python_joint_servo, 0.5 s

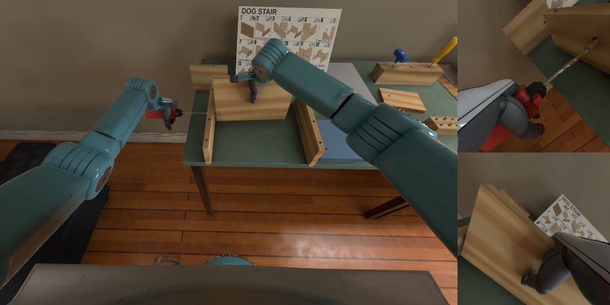R joints 73 11 -65 63 31 -69 49, 667 -73 937, 4 0 -100, 100 1 4, 11, tips 14 23 124, 21 49 125, 4 49 125. L joints 55 13 -27 47 24 -65 14, 644 238 811, -19 -5 -98, -98 -3 19, 0, tips 9 -24 125, 20 -39 107, 6 -32 88. Torso joints 323. Base. Camera 134 1 1366, 56 1 -83, 2 -100 0
right.servo_j([1.272, 0.186, -1.134, 1.099, 0.546, -1.198, 0.860])
right.gripper.move(0.011)
right.move_thumb(0.014, 0.023, 0.124)
right.move_index(0.021, 0.049, 0.125)
right.move_middle(0.004, 0.049, 0.125)
left.servo_j([0.966, 0.224, -0.476, 0.824, 0.427, -1.127, 0.242])
left.gripper.move(0.000)
left.move_thumb(0.009, -0.024, 0.125)
left.move_index(0.020, -0.039, 0.107)
left.move_middle(0.006, -0.032, 0.088)
torso.move(0.323)
base.move(0.000, 0.000, 0.000)

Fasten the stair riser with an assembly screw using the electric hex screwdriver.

right.servo_j([1.273, 0.177, -1.134, 1.095, 0.553, -1.202, 0.862])
right.gripper.move(0.000)
right.move_thumb(0.018, 0.067, 0.104)
right.move_index(0.018, 0.022, 0.108)
right.move_middle(0.006, 0.031, 0.113)
left.servo_j([0.964, 0.215, -0.483, 0.840, 0.415, -1.126, 0.256])
left.move_thumb(0.026, -0.044, 0.123)
left.move_index(0.020, -0.033, 0.103)
left.move_middle(0.006, -0.024, 0.072)
